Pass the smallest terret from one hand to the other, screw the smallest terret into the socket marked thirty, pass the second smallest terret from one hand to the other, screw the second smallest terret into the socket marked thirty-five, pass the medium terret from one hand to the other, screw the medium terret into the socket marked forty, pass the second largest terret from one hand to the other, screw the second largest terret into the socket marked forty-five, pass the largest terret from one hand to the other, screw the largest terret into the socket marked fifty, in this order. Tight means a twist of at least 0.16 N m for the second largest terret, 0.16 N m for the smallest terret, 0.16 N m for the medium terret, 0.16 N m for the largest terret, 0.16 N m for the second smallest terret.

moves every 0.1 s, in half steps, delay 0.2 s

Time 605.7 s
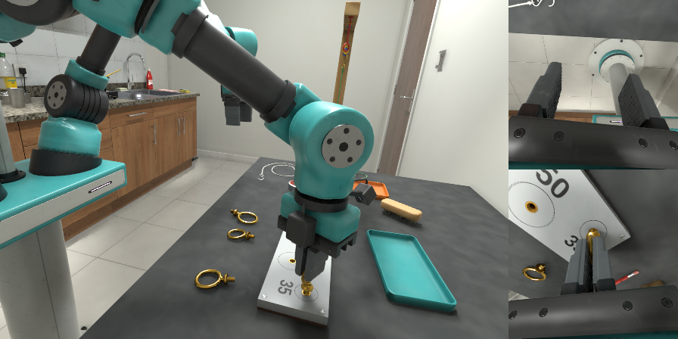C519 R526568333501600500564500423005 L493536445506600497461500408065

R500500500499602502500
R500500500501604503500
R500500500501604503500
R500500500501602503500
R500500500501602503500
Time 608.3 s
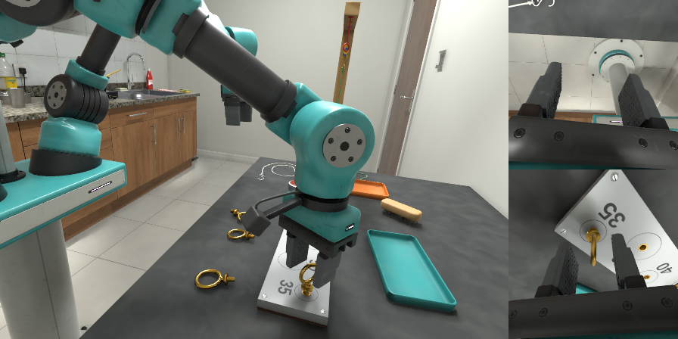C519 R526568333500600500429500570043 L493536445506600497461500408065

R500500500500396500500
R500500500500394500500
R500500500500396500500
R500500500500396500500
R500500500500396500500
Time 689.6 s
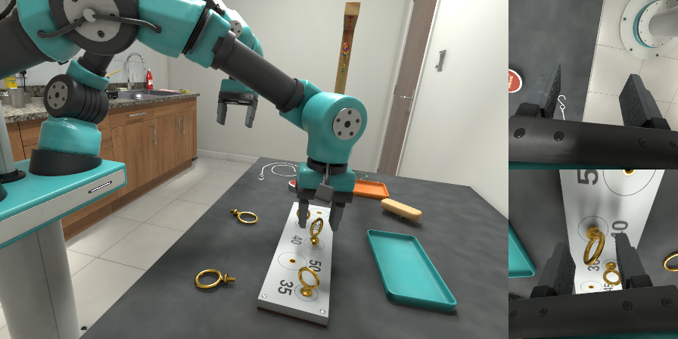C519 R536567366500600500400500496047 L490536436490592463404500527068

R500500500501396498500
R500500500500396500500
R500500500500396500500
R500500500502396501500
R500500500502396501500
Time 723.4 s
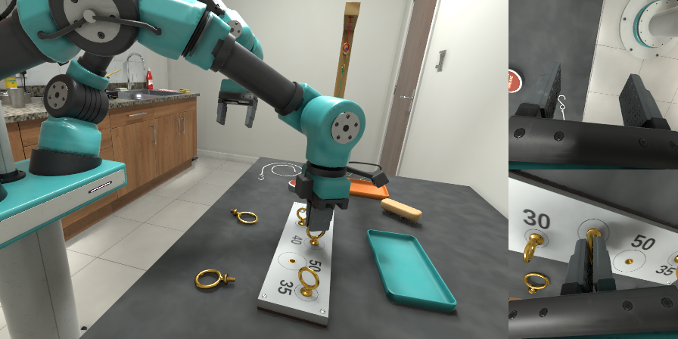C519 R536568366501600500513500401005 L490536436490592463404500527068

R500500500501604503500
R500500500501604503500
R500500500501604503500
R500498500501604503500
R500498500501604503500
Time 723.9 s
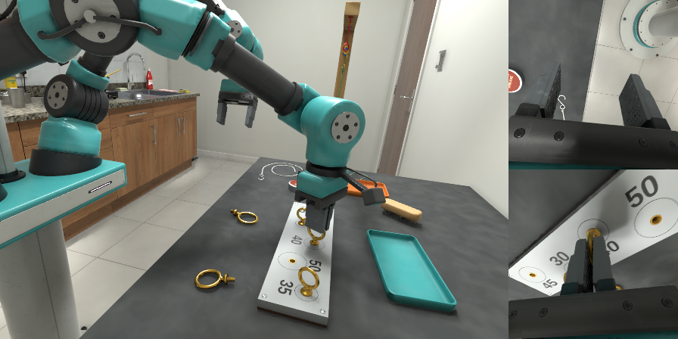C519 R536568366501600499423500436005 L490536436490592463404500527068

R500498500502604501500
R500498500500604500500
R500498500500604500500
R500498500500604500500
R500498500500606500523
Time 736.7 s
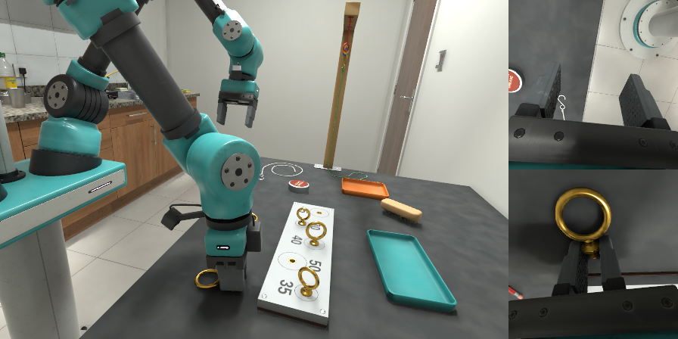C519 R499581341511599499510500600017 L490536436490592463404500527068

R500494500
R500484500
R500468500503502499500
R501456503504504499500 L501500498
R504452508508514501500 L504498489497500501500
R506456514515528500500 L510498474495500503500
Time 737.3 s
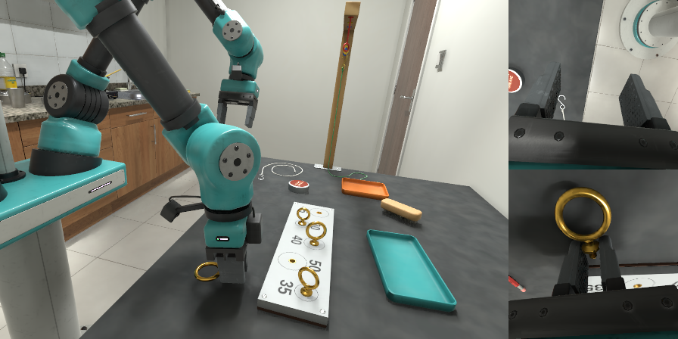C519 R499576341512599500511499599017 L490536436490592463404500527068

R507464523525544502500 L519498454491500503500
R509470530533556502500 L525496435486500504500
R510472535538564506500 L531496417484500505500
R510472535541564511500 L535494410482500505500
R512472535541566515500 L536494407482500505500
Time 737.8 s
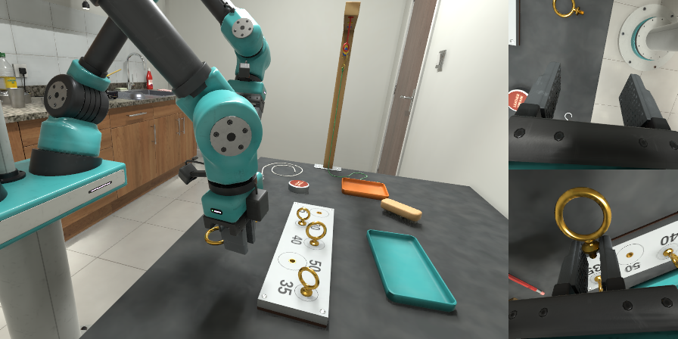C519 R501566347514598516547479586017 L495535424487589455404500527068

R512474533543564518500 L536494407480500504500
R512474533541562522500 L536494407479500506500
R512472535544560527500 L537494405479500506500
R510472535543556529500 L530496411482500505500
R511472533544556533500 L527502416484500503500
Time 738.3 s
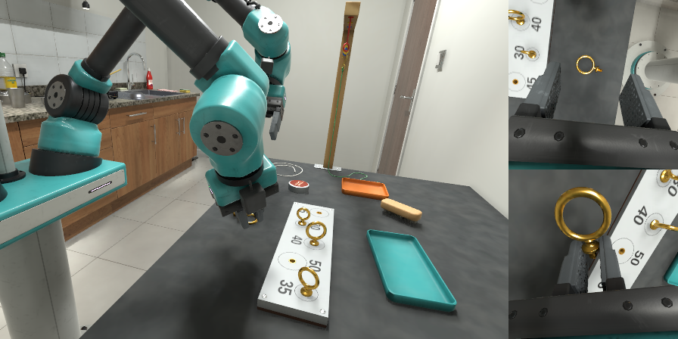C519 R504558357517588544589468531017 L505534398483579441404499527068

R509474530540550534500 L518514430489498503500
R509478524535542530500 L506524443491498501500
R507484519526530523500 L498528455
R503490511519518514500 L494528467
R501496504510508507500 L494522479
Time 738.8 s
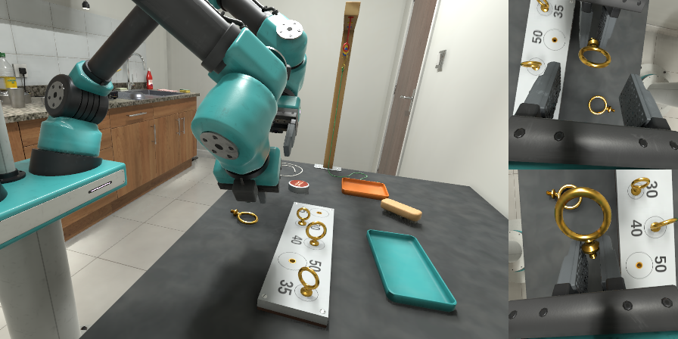C519 R506551365519574565597494478017 L509537378481571432404500527068

L496514486
hold
L501502498
hold
hold
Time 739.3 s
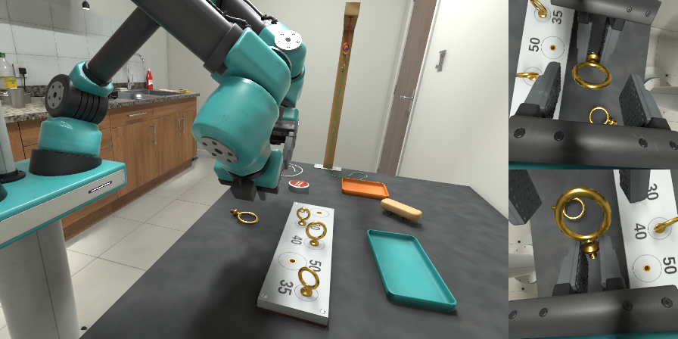C519 R506551366519570568596500473017 L508541374481571432404500527068

L499502497499500502492
L497504495
L498510493500502500500
L497512489
L496514486
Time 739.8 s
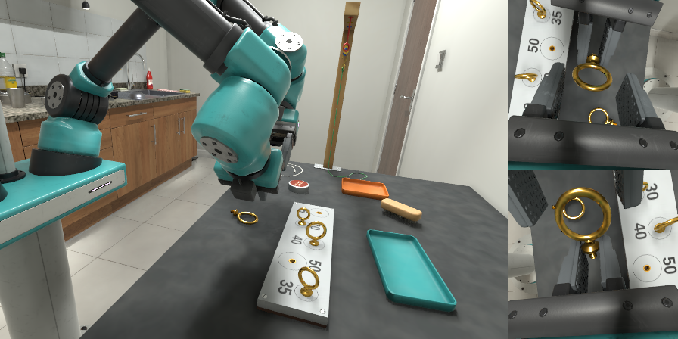C519 R506551366519570568596500473017 L508542373481570432404500527060

L495512488498500499500
L499510491
L499506496
L499502497499502502500
hold
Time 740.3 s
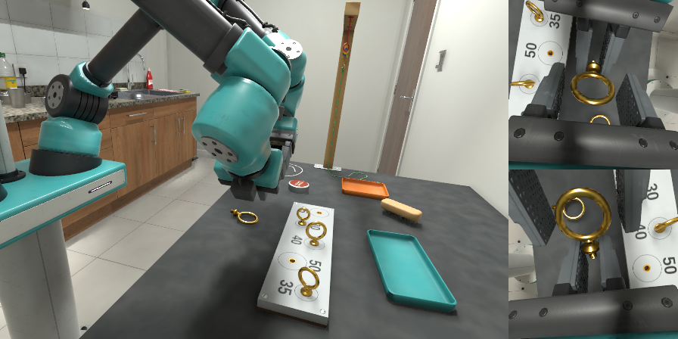C519 R506551366519570568596500473017 L508545370481570431404500527060

L500502500500500500500
L500500500500500500460
L500500500500500500460
L500500500500500500460
L500500500500500500460
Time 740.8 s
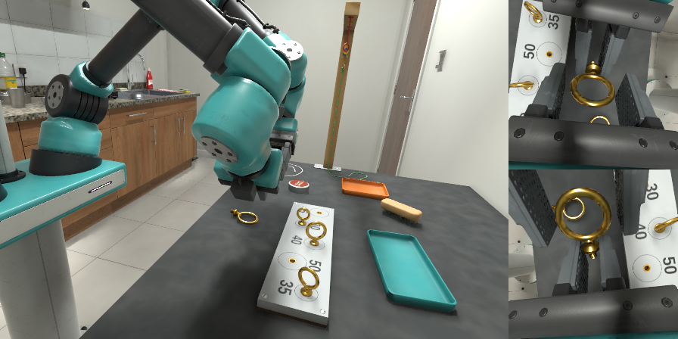C519 R506551366519570568596500473017 L508545370479570431404500528053

L500500500500500500490
L500500500500500500490
L500500500500500500490
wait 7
R500500500500500500517
hold
hold
hold
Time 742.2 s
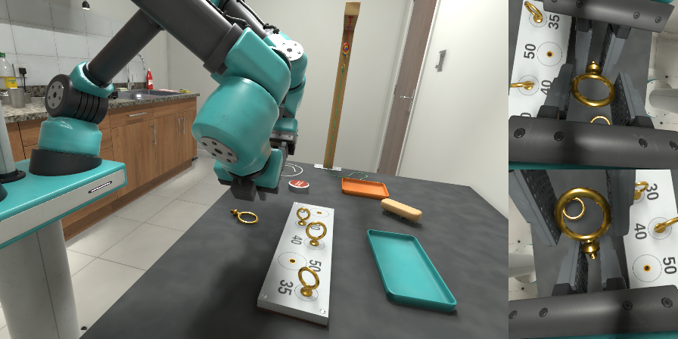C519 R506551366519570568596500473022 L508545370480570431404500528044

hold
hold
R499500496 L501498503
R497498489 L503496505
R491496474 L510494514505500497500
R484494459498500499500 L525496527514500494500
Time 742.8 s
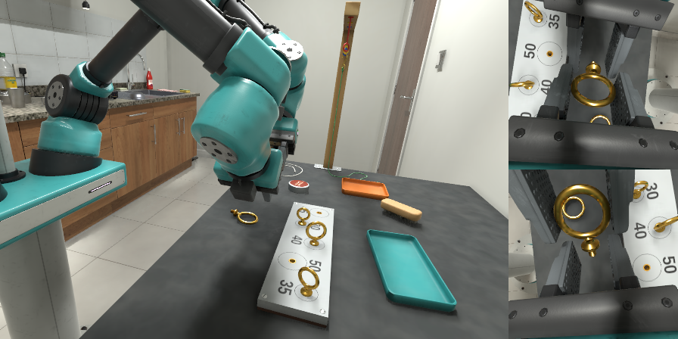C519 R506551365519570568596500473034 L508545370480570431404500528044

R473490447496500501500 L544504541526502491500
R459484445493500502500 L563512554538504487500
R442480444488500505539 L575520562547504484500
R428476448482500505500 L581524563552504481500
R422476450479500506500 L583526562552504481500
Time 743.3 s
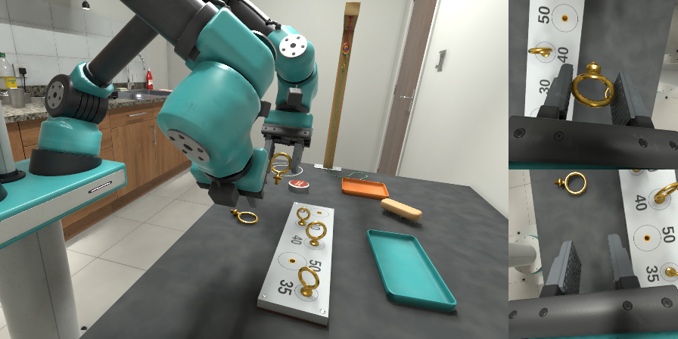C519 R498548353519573566596500473034 L519546381484585449405500530044

R415474452479500508500 L581530562552504481500
R416476454479500508500 L572534552545502485500
R417474452477500507500 L559540540535502488500
R420476456479500506500 L543548524524502491500
R427476460481498507500 L524552510
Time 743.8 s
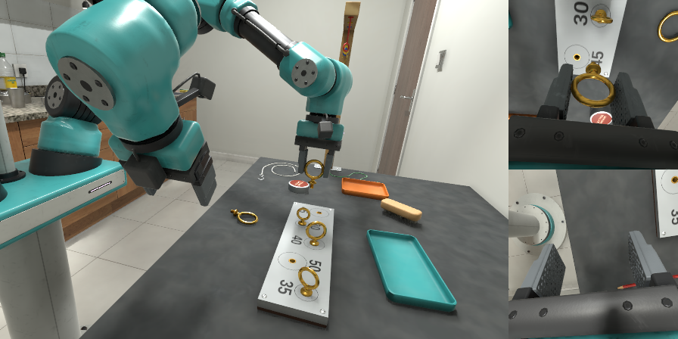C519 R476541339514585550596500473073 L539554397496600492406499534044

R441482467484498505500 L513546500
R461488479489500503500 L507532498503500499500
R476494488495500503500 L504518499
hold
hold
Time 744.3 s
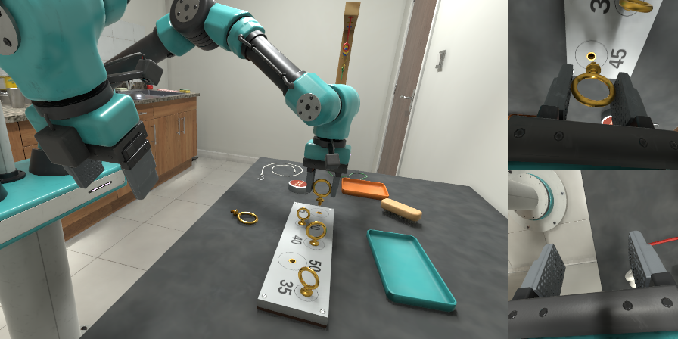C519 R461536330511592538596499473073 L544566399499600500406499534044

hold
L501510496497502501500
R500498500 L502520494495502503500
L503520499
L501514504
L500508506
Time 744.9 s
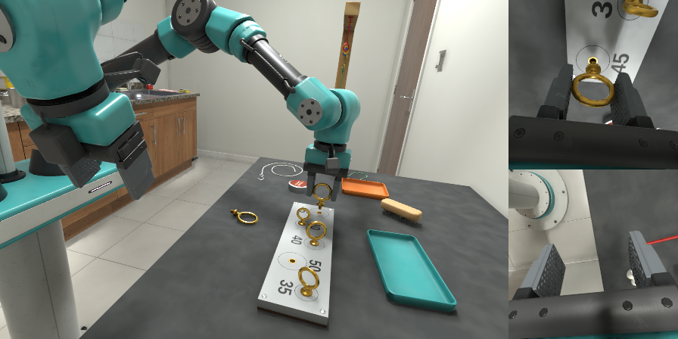C519 R460536330510592537596500473073 L545568398498600498406499535044

L501506504
L501504503
L499504502
hold
L501502504
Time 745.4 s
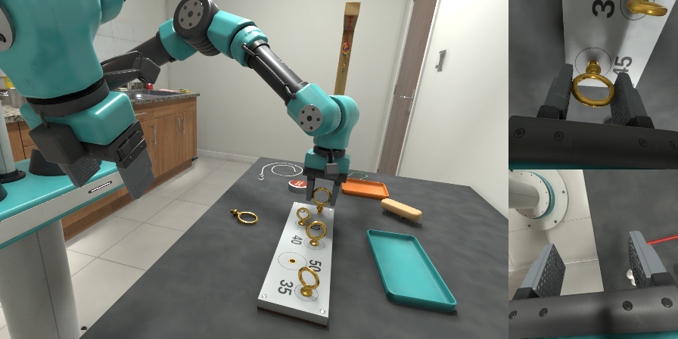C519 R460536330510592537596500473073 L545571399498600498406499535044

L500504500
L499504497
L499506497
L500506500
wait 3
L500504500500522500500
L501504498500550500500
L501504498500574500500
L501504496500590500500
